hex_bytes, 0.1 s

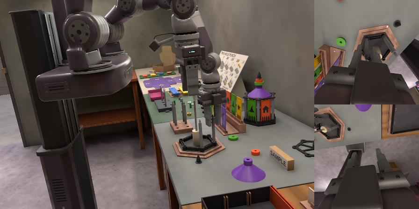R 75 179 759, 0 100 0, 15 0 -99, 52. L 172 366 973, -1 100 0, -96 -1 -29, 28. Base. Camera 475, -3 27 96, 99 11 0

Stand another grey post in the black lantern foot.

800800800800800800724800800800800800800B47800800800
